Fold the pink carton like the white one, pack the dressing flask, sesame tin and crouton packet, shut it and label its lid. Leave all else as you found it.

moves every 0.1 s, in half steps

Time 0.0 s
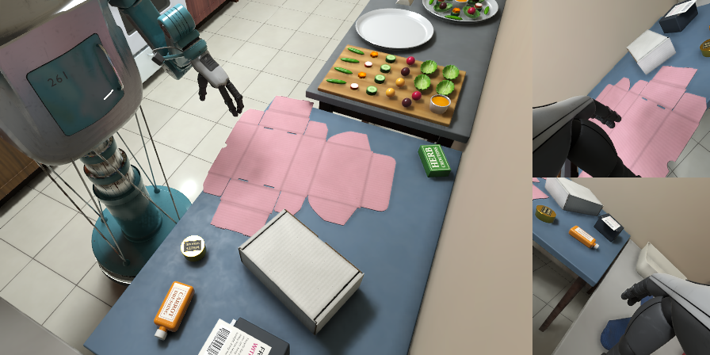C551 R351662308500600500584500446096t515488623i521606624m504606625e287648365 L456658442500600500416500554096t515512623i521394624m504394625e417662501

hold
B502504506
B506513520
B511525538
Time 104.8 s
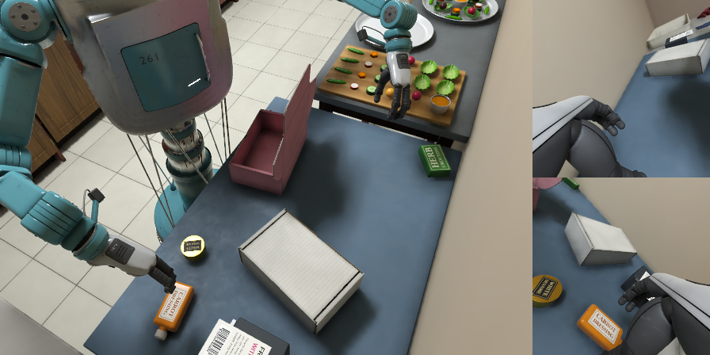C551 R432669324500600500595501470076t515501624i521592625m504592625e352635371 L568661437481597483469511595067t516494624i521412625m504412625e532618528

R520528480 L539502507497460503500
R516528485 L540502506497460503500
R517528486 L540504506499460504500
R517526486 L539506504499460504500
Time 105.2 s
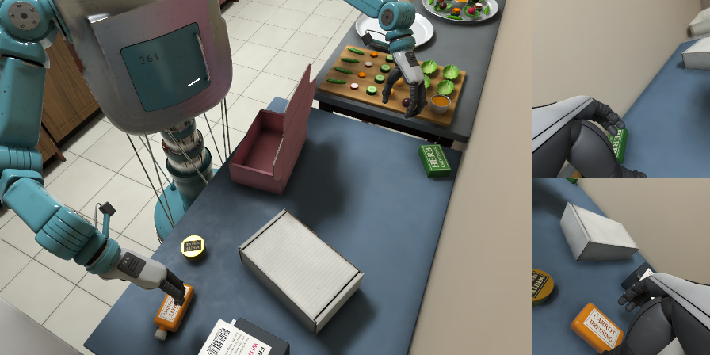C551 R436675320500600500595500470076t515501624i521592625m504592625e358636371 L576661438484596476443511581067t516494624i521412625m504412625e531616530

R517526486 L537506500497460503500
R515526486 L538506496497460503500
R509516492 L536508489497460503500
R503506497 L534510485497460503500
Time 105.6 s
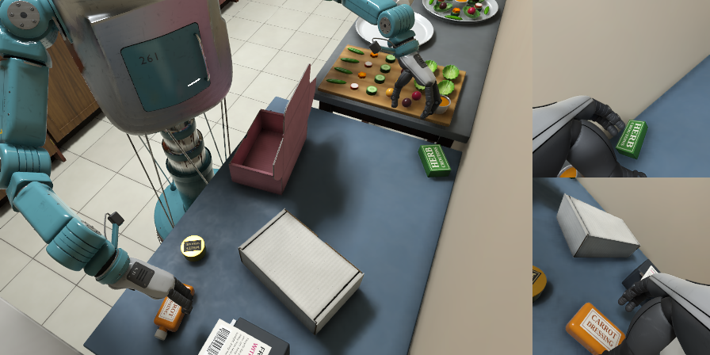C551 R438679318500600500595500470076t515501624i521592625m504592625e362637371 L584663437490595471422510561067t516494624i521412625m504412625e531618528

L531512476496460502500
L530514471496460502500
L529518467497460500500
L530518462497460500500
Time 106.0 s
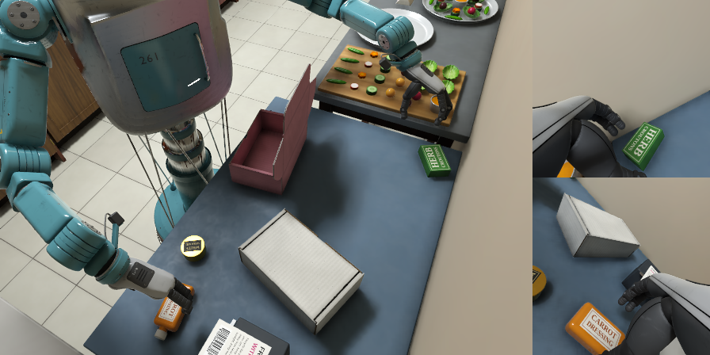C551 R438679318500600500595500470076t515501624i521592625m504592625e362637371 L591666430497594466407510536067t516494624i521412625m504412625e531627519

L528520461497460500500
L528524461496460502500
L531534461497460500500
L530544462497462500500
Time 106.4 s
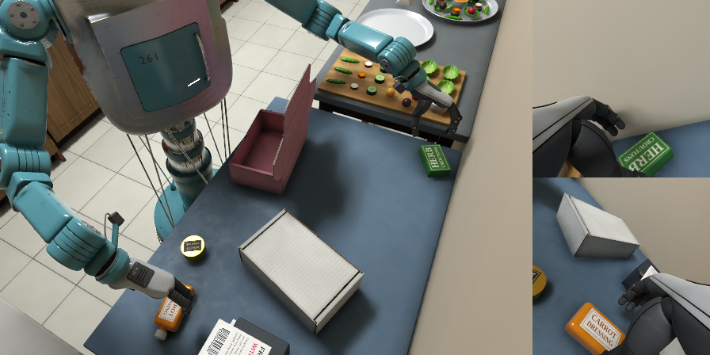C551 R438679318500600500595500470076t515501624i521592625m504592625e362637371 L598672422506593465401509508067t516494624i521412625m504412625e529635504

L525548468497468500500
L518542476498476499500
L512526486500486497500
hold
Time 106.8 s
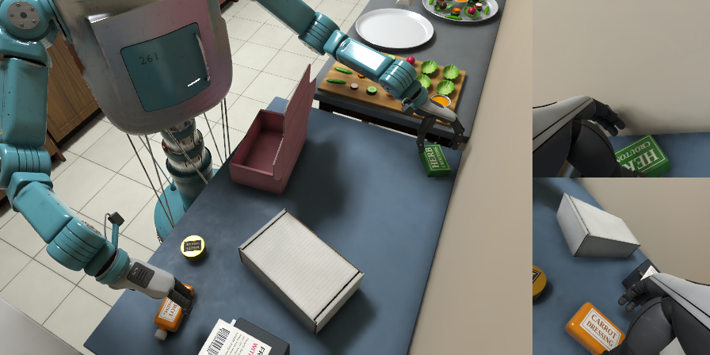C551 R438679318500600500595500470076t515501624i521592625m504592625e362637371 L601679418512593465401510493067t516494624i521412625m504412625e526639491

L502502501500498500500
hold
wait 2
L499498502
R501498498 L497496503
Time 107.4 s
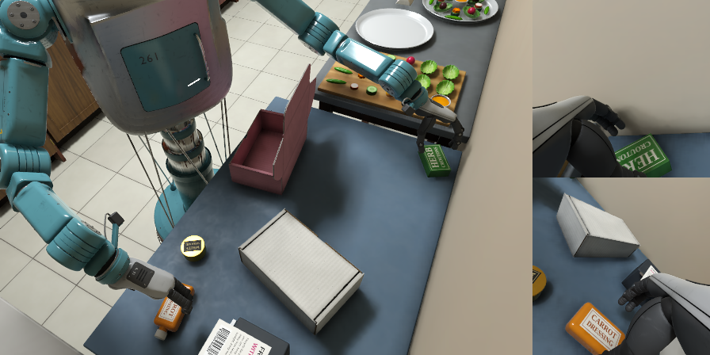C551 R438679318500600500595500470076t515501624i521592625m504592625e362637371 L601679418512593465401510492067t516494624i521412625m504412625e526639491

hold
hold
hold
R501524498 L502522501
R503546497 L502544501
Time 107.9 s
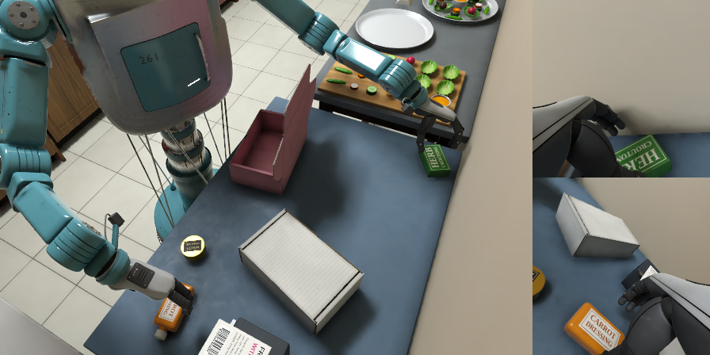C551 R439681317500600500595500469076t515501624i521592625m504592625e363637371 L601680418512593465401510492067t516494624i521412625m504412625e526639491

R504548498 L500548500
R501534498 L500536500
R500528500 L502530501
R499526502 L500526500
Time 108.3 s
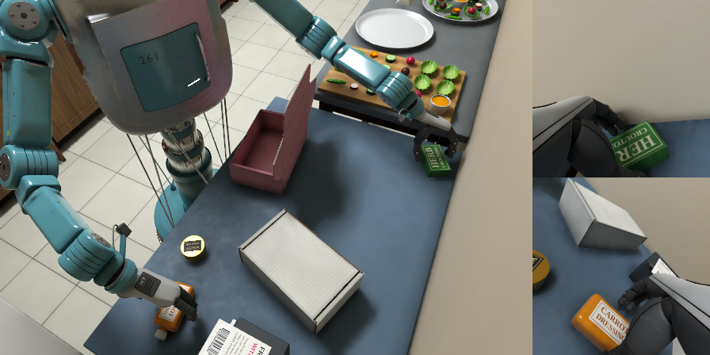C551 R439689317500600500595500469076t515501624i521592625m504592625e365639372 L601689419512593465401510492067t516494624i521412625m504412625e524641490

R500516500 L498516499
R500506500
hold
hold
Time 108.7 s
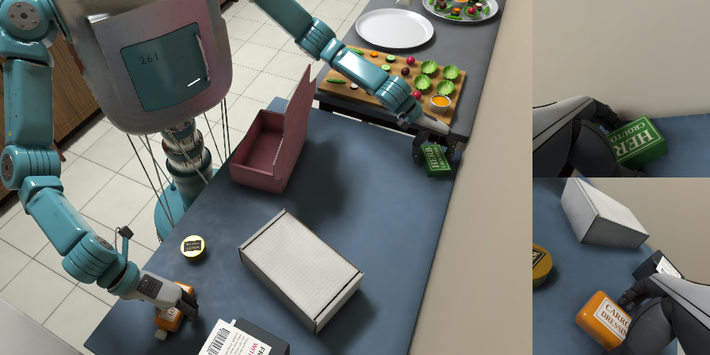C551 R439691317500600500595500470076t515501624i521592625m504592625e365640373 L601691418512593465401510492067t516494624i521412625m504412625e523641489

Rt500507500i500494500m500494500 Lt500492500i500506500m500506500
Rt500513500i500488500m500489500 Lt500487500i500512500m500511500
Rt500513500i500488500m500488500 Li500513500m500512500
Rt500512500i500488500m500488500 Lt500495500i500505500m500505500
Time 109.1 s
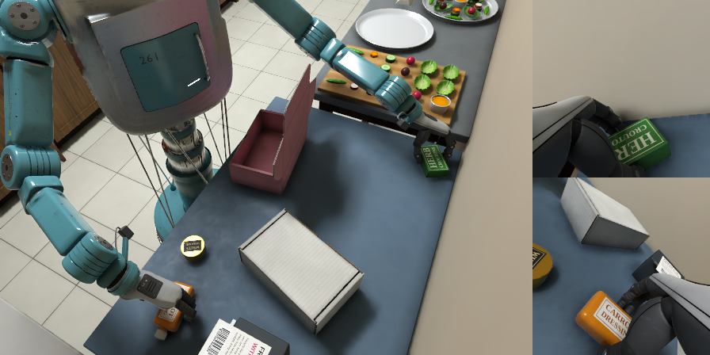C551 R439691317500600500595500470053t515512624i521581625m504581625e365640373 L601691418512593465401510492051t516487624i522421625m504421625e523641489

Rt500500501i500499500m501500500 Lt500498500i499500500m500499500
Rt500503500i500498500m500501500 Lt500492500i499502500m500499500
Rt500508499i500496499m500500499 Lt500487499i499506499m500502499
Rt501513498i499492499m500496499 Li500508499
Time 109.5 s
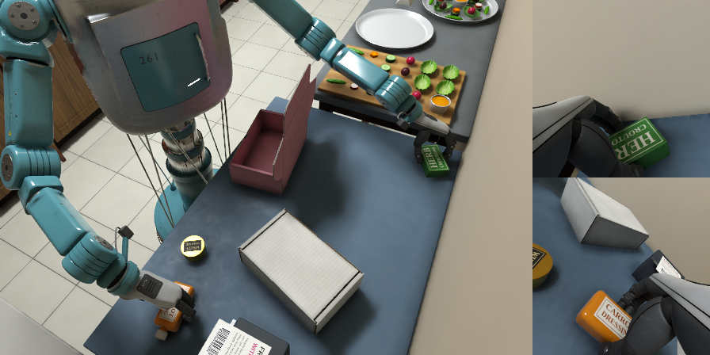C551 R439691317500600500595500470049t515515624i521578625m504580625e365640373 L601691418512593465401510492051t515485624i521420625m504419625e523641489

Lt500488498i500509499m500505499
Rt501511499i499491499m500495500 Li500509499
Ri500490499
hold
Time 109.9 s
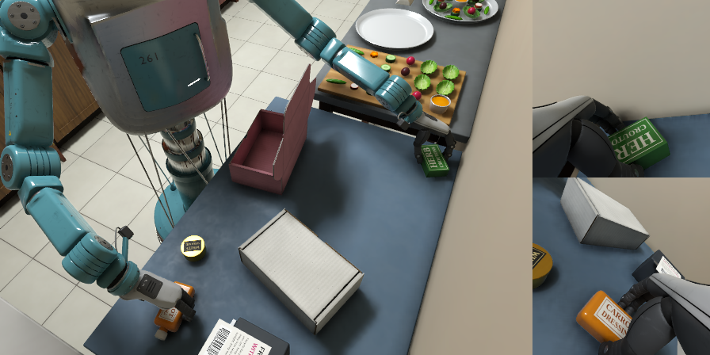C551 R439691317500600500595500469047t515515624i521577625m504578625e365640373 L601691418512593465401510492050t515485624i521420625m504420625e523641489

Rt501512498i500491499
hold
L500492500
L499474502
L491448508500502500500
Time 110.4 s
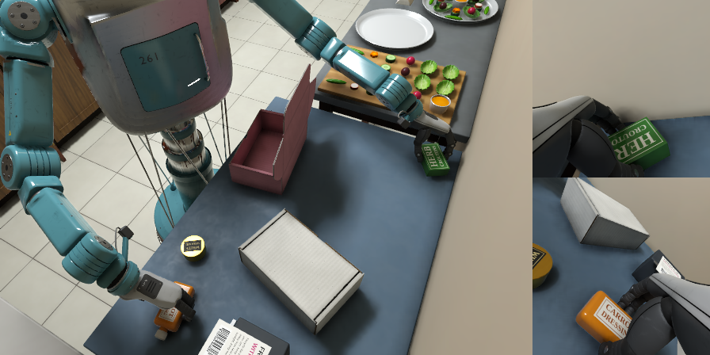C551 R439691317500600500595500470047t515515624i521577625m504578625e365640373 L601688418512593465401510492050t515485624i521421625m504420625e524641490

L478420516500504500500e516486548
R500490500 L465412525500508500500
R500474500 L452422535500516500500
R498448506500498500500 L440440546500526500500
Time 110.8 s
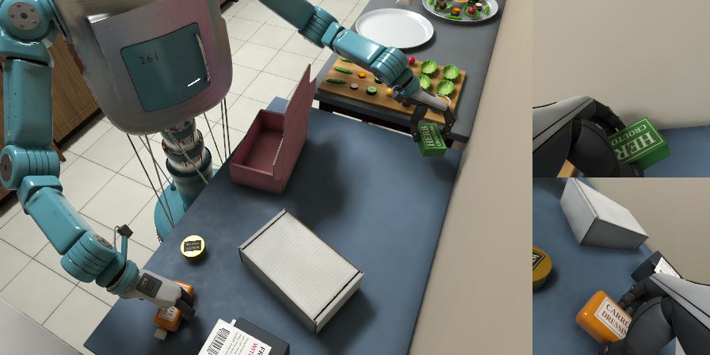C551 R439689317500600500595500469047t515515624i521577625m504578625e365639372 L594672423510593464401510498050t515485624i521421625m504420625e526639503

R492420522500496500500 L430456553499534502500
R489414541500488500500 L424466558500538503500
R486432556500476500500 L419468560502540501500
R485452566500468500500 L421470558500540500500
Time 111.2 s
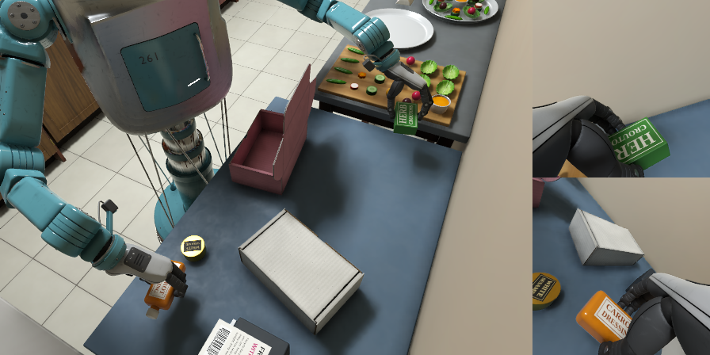C551 R437673325500600499598500478047t515515624i521577625m504578625e357636371 L578664435501593463403510524050t515485624i521421625m504420625e525630526

R483460572503462500500 L422470557499540502500
R484466574503462500500 L438476544500532503500
R487472568502464501500 L469486521
R491480547500474500500 L493496505500506500500
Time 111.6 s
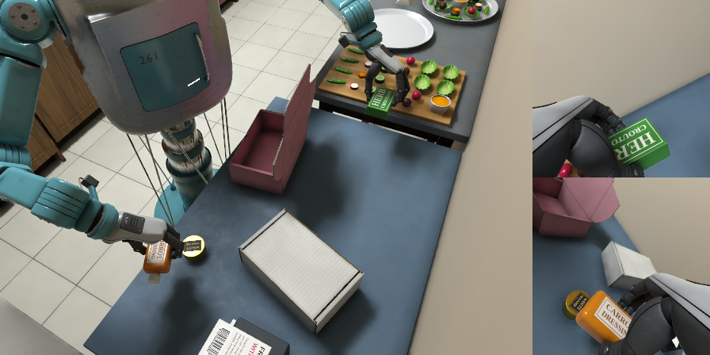C551 R433666340500600499600500504047t515515624i521577625m504578625e351635372 L566659444493593464410510543050t515485624i521421625m504420625e522622541

R496490523
hold
Lt502488499
hold
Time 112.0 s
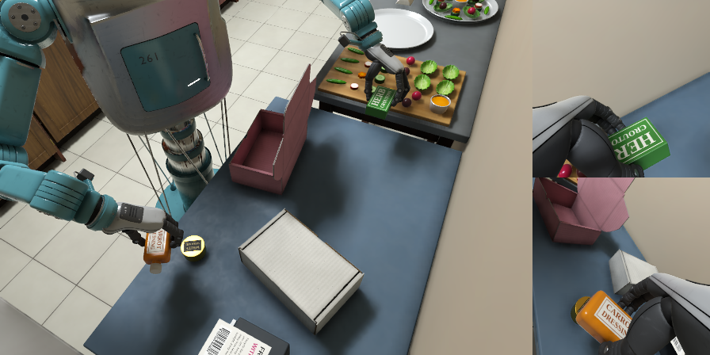C551 R433665343500600499600500509047t515515624i521577625m504578625e350635372 L566659444492593464411510544050t515485624i521421625m504420625e522621541

B499499503
B497496512
B494492525
B492488539
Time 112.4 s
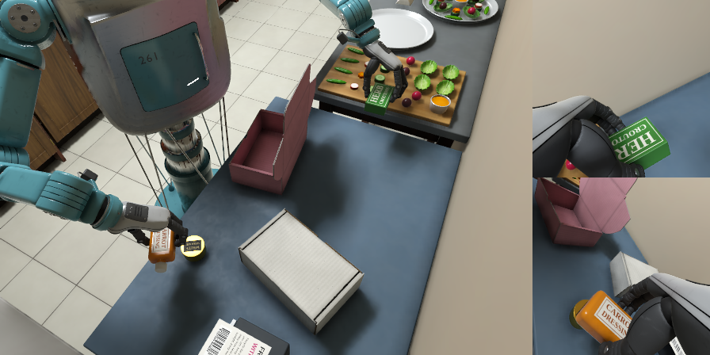C551 R436665344500600500599500513047t515515624i521577625m504578625e352635370 L565659450494593463409510541050t516485624i521421625m504420625e517621545

B489484550
B487480559
B486478567
B485477572
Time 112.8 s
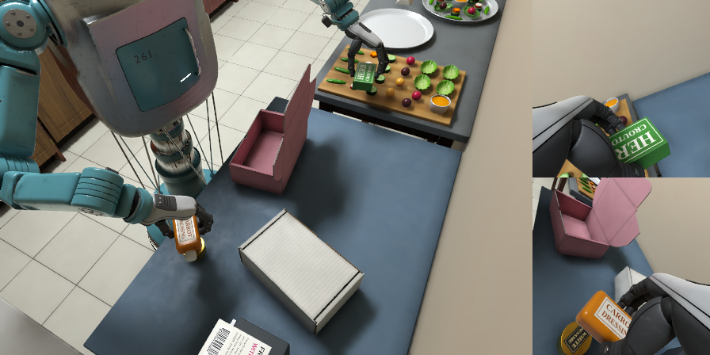C551 R449665350500600500595500530047t515515624i521577625m504578625e361635361 L557659477500593463404510525050t516485624i521421625m504420625e494621562

B484476574
B484475575
Lt500488499 B485476573
B486478567
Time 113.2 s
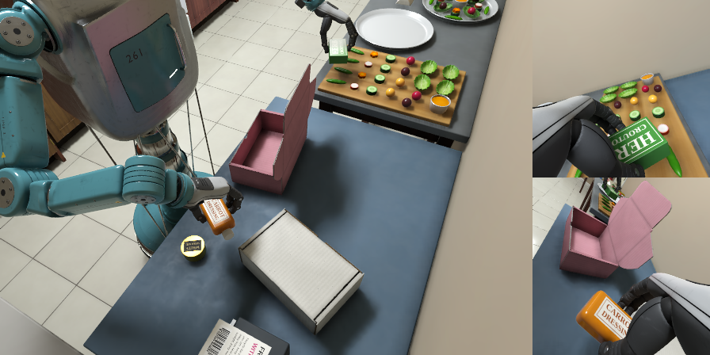C551 R463665361500600500586500551047t515515624i521577625m504578625e376635352 L541659509509593464401510502050t516485624i521421625m504420625e459622578

B488481560
B489484551
B491487541
B494491528
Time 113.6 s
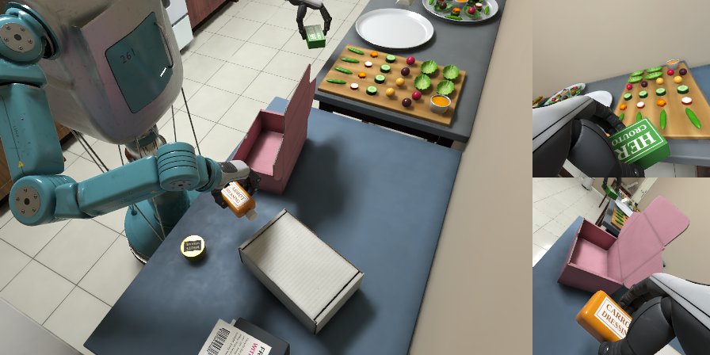C551 R472665371500600500577500564047t515515624i521577625m504578625e387635348 L525659530514593465401510486050t515485624i521421625m504420625e433622585

B497495515
hold
hold
hold
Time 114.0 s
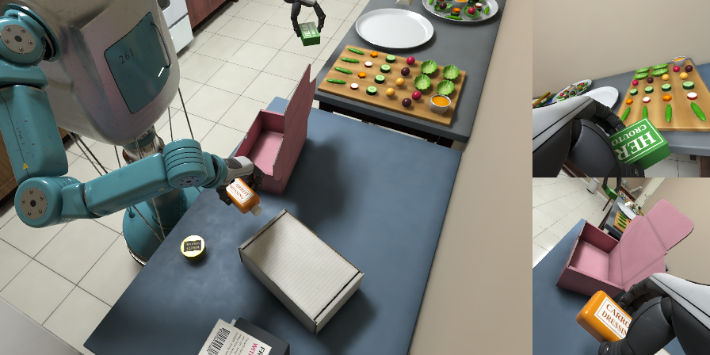C551 R474665373500600500575500566047t515515624i521577625m504578625e389635348 L522659533515593466402510484050t515485624i521421625m504420625e429622585

hold
hold
R502502547500488500500 L489502464500508500500
R504506593500474500500 L479506426500514500500
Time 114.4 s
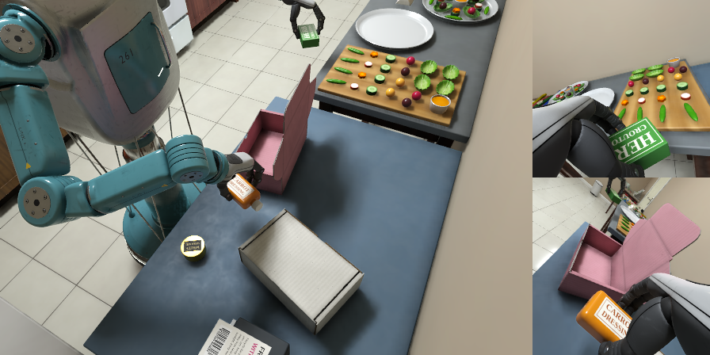C551 R474665379500600500571500570047t515515624i521577625m504578625e390636349 L521659528514593466401510487050t515485624i521421625m504420625e430622585

R511506615500468500500 L475508410500518500500
R521506613500468500500 L475506410500518500500
R532506610500468500500 L473506408500518500500
R539508605500468500500 L473508408500518500500
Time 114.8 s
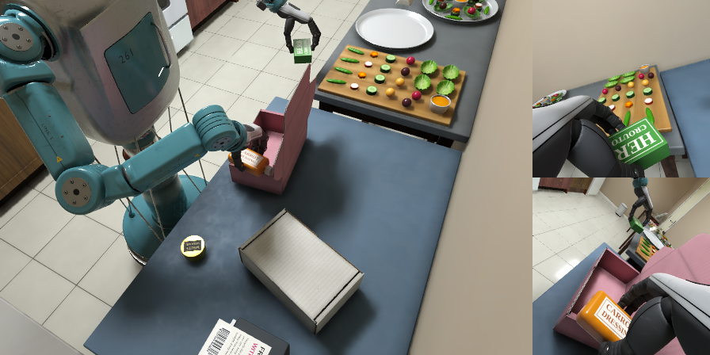C551 R479667403500600500553500585047t515515624i521577625m504578625e402639358 L515661508509593465401510500050t515485624i521421625m504420625e436625581

R538518588500474500500 L475508410499520502500
R532530570500480500500 L474506411499520502500
R520552538503488500500 L472504410498518499500
R510570513 L473506408498518499500
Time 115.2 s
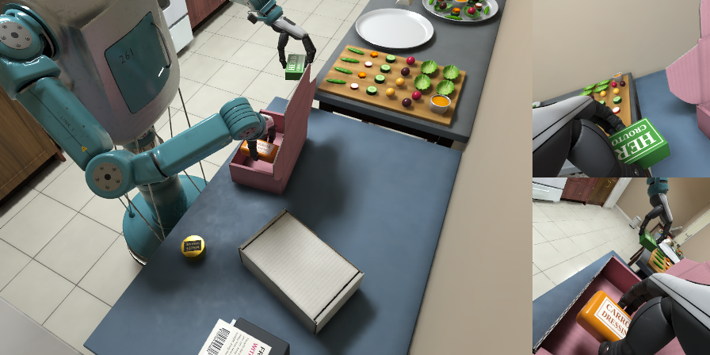C551 R485675415500600500541500591047t515515624i521577625m504578625e413640368 L509663489505593463401510513050t515485624i521421625m504420625e443634572

R503578500 L473506408500518500500
R504570498498500499500 L475506410499518502500
R501552498 L475506410499520502500
R500534500t500512499i500492499m500496499 L475506415500518500500
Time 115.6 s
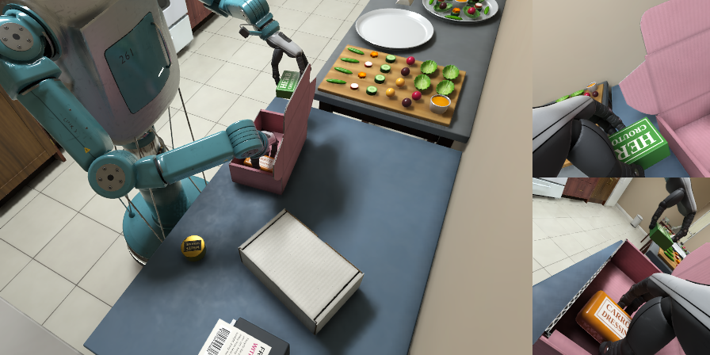C551 R485689415500600500541500591047t515515624i521577625m504578625e411644371 L504664470499593463404509527050t515485624i521421625m504420625e448643559

R500518500 L481504439500512500500
R500506500 L489502467498506499500
L496502489
hold
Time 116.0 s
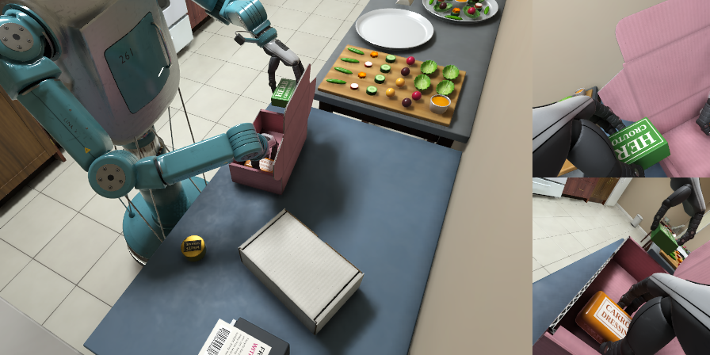C551 R485690415500600500541500591047t515515624i521577625m504578625e410644371 L502665463498593463405510531050t515485624i521421625m504420625e450646552

hold
hold
hold
L502500501
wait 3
R500502500t500506499i500496499m500498499 L494500482
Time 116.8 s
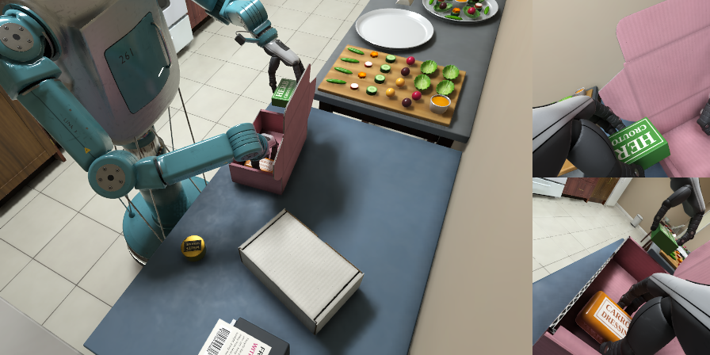C551 R485690415500600500541500591047t515515624i521577625m504578625e410644371 L502665463498593463405510531050t515485624i521421625m504420625e450646552

Rt500499500i500499500m500499500 L489502467
Ri500501500m500501500 L486504459
R500494500t500499500i500502500m500502500 L487504460
R500458500t500498500i500503500m500503500 L487504460
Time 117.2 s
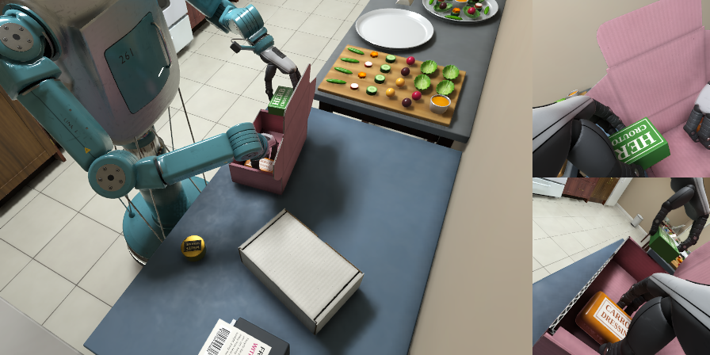C551 R485689415500600500541500591051t515513624i522579625m504580625e410644371 L499666455498593463405510531050t515485624i521421625m504420625e451649545

R501420498t500497500i500503500m500503500 L487502460
R497402495500502500500t500492500i500508500m500508500 L486502459
R490410487502504501500t500488500i500513500m500513500 L487504460
R476434463502512501500t501488500i500513500m500513500 L487504460t500487498i501508499e507506464
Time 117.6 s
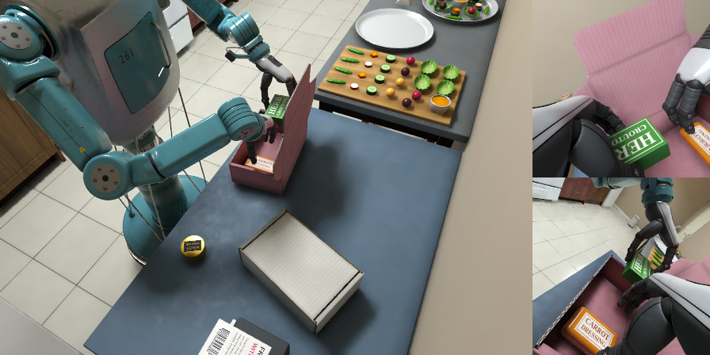C551 R484670413500600500543500590070t514504625i522590625m504590625e412640367 L496666446498593463405510531050t515485624i521421625m504420625e451652537

R460460439500520500500 L487502460
R446484419500526500500 L486502459
R438496410500530500500 L486506459
R435502404502532501500 L491520468
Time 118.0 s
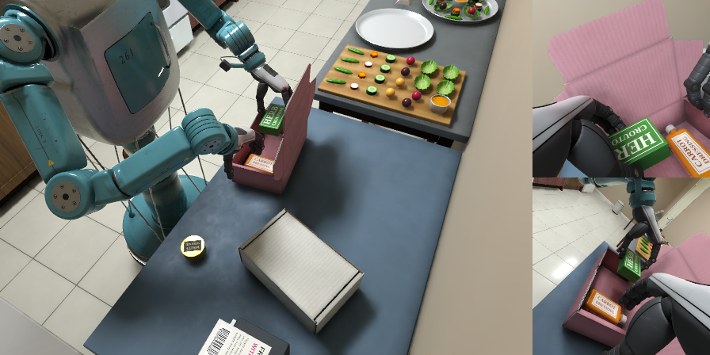C551 R472667395501600500561500580082t515498624i522595625m504595625e398640355 L494668438498593463405510531050t515485624i522421625m504420625e452654529

R436502403502532501500 L495538478
R438500404499532502500 L498560487
R436500405499530502500 L500574494
R436504405500530500500 L503576500
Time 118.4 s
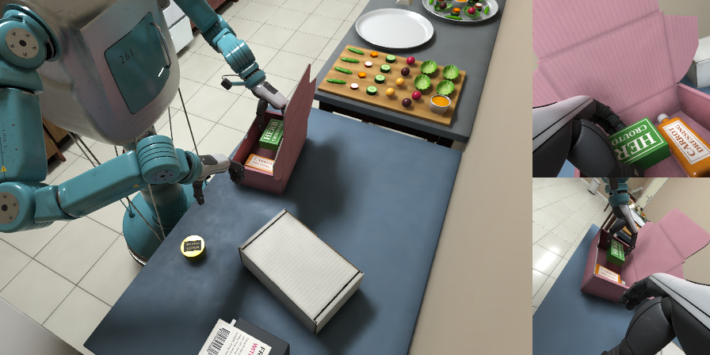C551 R459667375500600500577500564082t515498624i522595625m504595625e377635345 L493681435498593463405510531050t515485624i522421625m504420625e448656528

R439510408500530500500 L503568500
R442524414499528502500 L500550500
R447540423499526502500 L499532502
R457552437500522500500e442486503 L500514500
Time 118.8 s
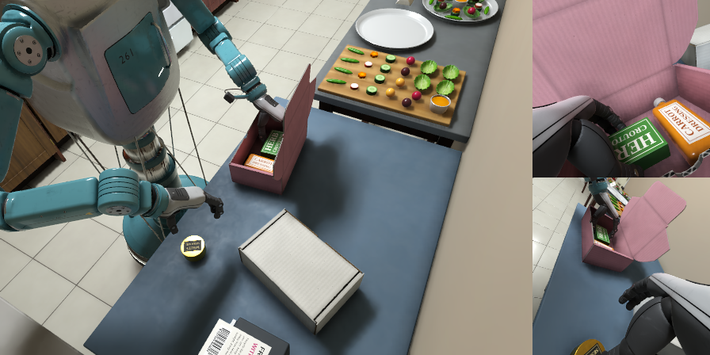C551 R447673358500600500588500547082t515498624i522595625m504595625e358627341 L494690435498593463405510531050t515485624i522421625m504420625e444658529

R470554453500516500500e461498509 L500506500
R484536473
Lt502487499i499508500m500504500
R500502500
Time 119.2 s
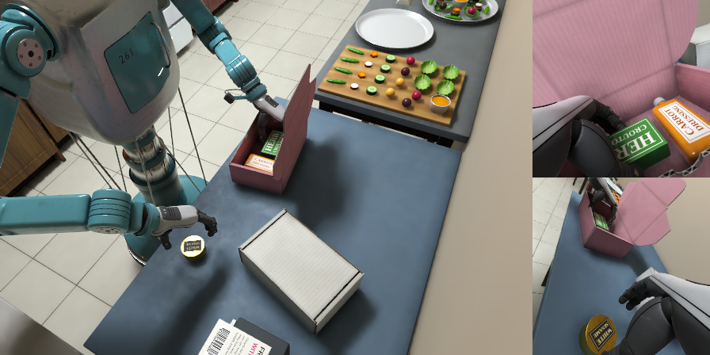C551 R444679353500600500591500542082t515498624i522595625m504595625e352627342 L494690435498593463405510531050t515485624i522420625m504420625e444658529

hold
hold
R500500500
R500512500t500505500i500494500m500494500 Lt501494500i500504500m500502500
R503534500t500511500i500488500m500488500 Lt500499500i501500500m500500501
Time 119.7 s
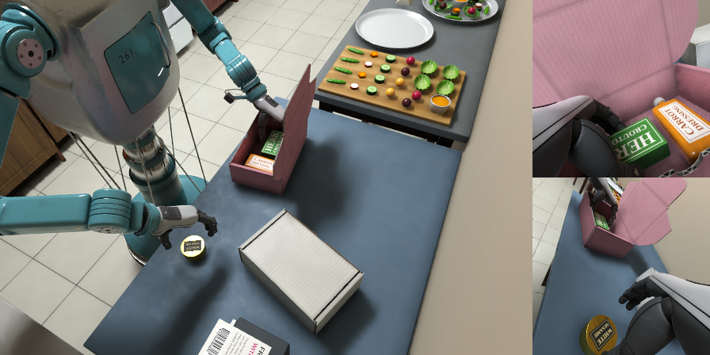C551 R444680353500600500591500542080t515499624i522594625m504595625e352627342 L494690435498593463405510531050t515485624i522420626m504420626e444658529

R503552500t500512500i500488500m500488500 Lt500501500i500499500m500499500
R500558500t500511500i500488500m500488500 Lt500501500i500498500m500498500
R500544500t500511500i500495500m500494500 Lt500502500i500498500m500498499
R500522500t500503500i500495500m500495500 Lt500503500i500497500m500497500
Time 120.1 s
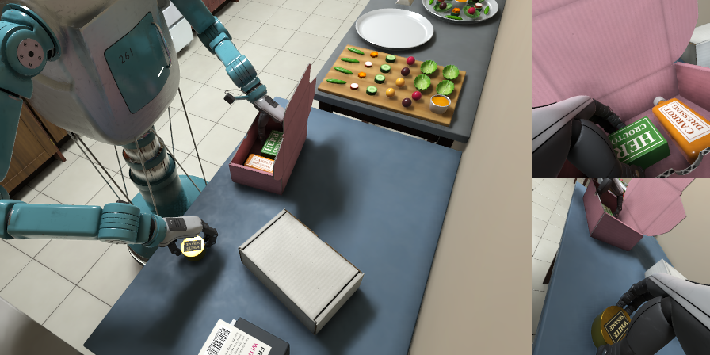C551 R444691353500600500591500542053t516512625i522580625m504580625e353632345 L494690435498593463405510531054t515487625i522418626m504418626e444658529

Rt500499500i500499500m501500500 L500478500t500510500i500493500m500492500e514494502
Rt500503500i499496500m500498500 L500436500t500508500m500494500
Rt500510499i499493499m500497499 L502408504
Rt500513498i499492499 L502404513
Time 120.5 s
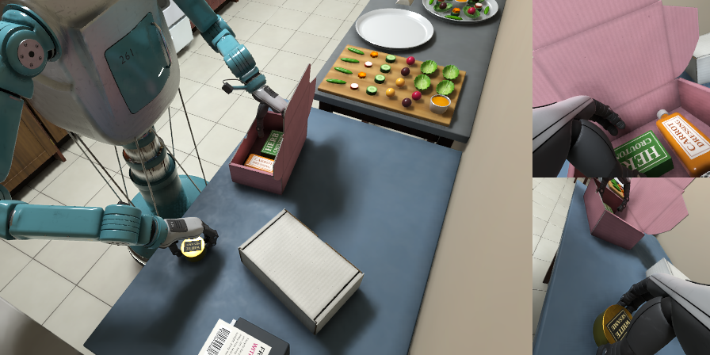C551 R445691353500600500591500542052t516512625i521579625m504579625e353633345 L494679436498593462405510530069t515495625i522411626m504411626e448656528

Rt500512499 L508420533504502498500
Rt500514499i500490499m500495500 L516442564508504494500i499499500
L524462589509506489500e519468579
L526470602509506489500e509460597
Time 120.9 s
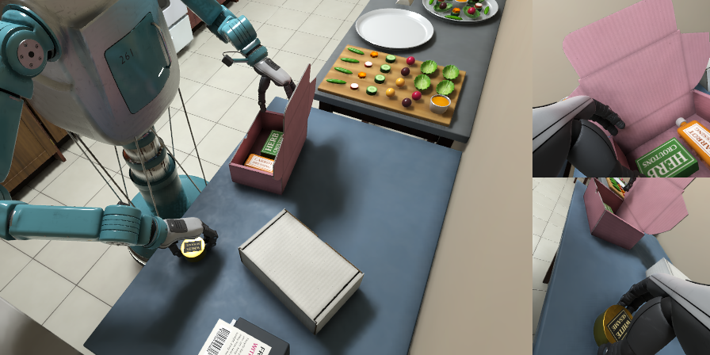C551 R445691353500600500591500542051t515513625i521578625m504579625e353633345 L497666448501594467407513533070t515496625i521410626m504411626e453651538

R499490502 L528474603510506488500e500456598
R500474500 L530476597509506487500e494454593
R505448504 L537476577506504481500e493458576
R509418511 L543476551502502476500e494470550
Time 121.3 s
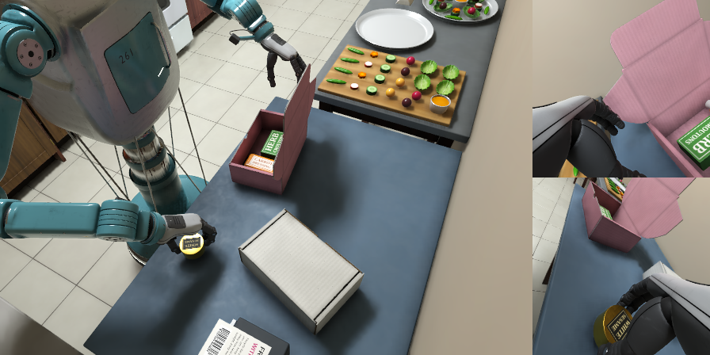C551 R445686353500600500591500542051t515512625i521578625m504579625e353630343 L504661468510595472410521538070t515496625i521410626m504411626e452642556

R518406528500496500500 L551476520499502470500e496488520
R532414549500494500500 L558476494495500466500
R546440569500492500500 L564476478493500462500
R554468584502490501500 L568478474491500461500
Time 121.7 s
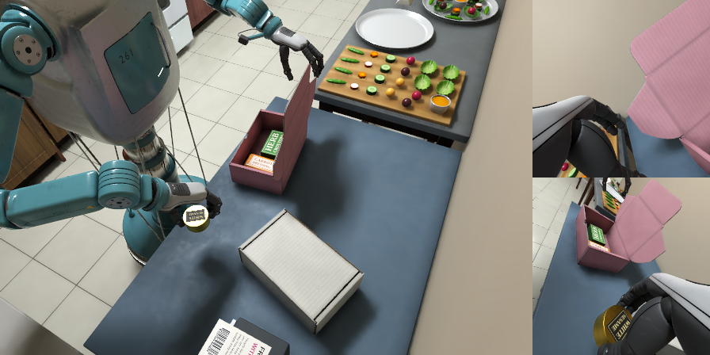C551 R451669363500600500589500546051t515512625i521578625m504579625e360629341 L516655468533590470418543538070t515496625i521410626m504411626e452642557

R561488592502488501500 L563480475493500462500
R562498596501488498500t502514498 L556480477493498465500
R562500596501488498500 L540486481494500474500
R562500596500488500500 L519494490
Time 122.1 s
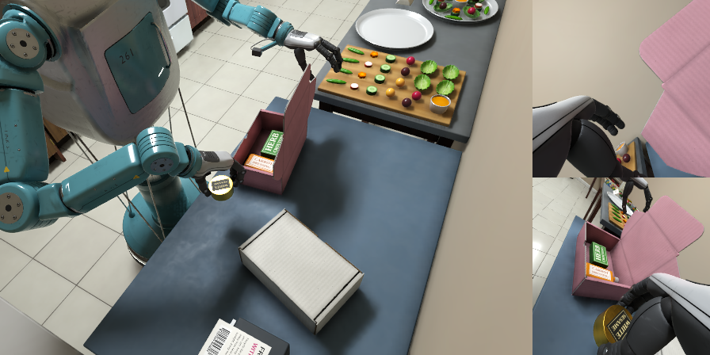C551 R464667383500600500585500553050t516513624i521578625m504579625e379638348 L529651463553578466431563535070t515496625i521410626m504411626e451647550

R564500597500488500500
R563502599501488498500
R562502596501490498500
R561504592500490500500
